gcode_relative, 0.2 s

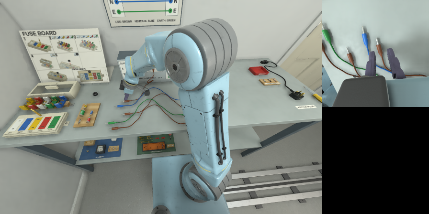R 443 327 896, -1 42 -91, 100 3 0, 25. Camera 15 178 1331, 62 -5 -78, -9 -100 0

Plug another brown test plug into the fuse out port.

G91 G1 X-0.3 Y0.8 Z-3.1 A0.0 B-0.1 C0.4 S24.9
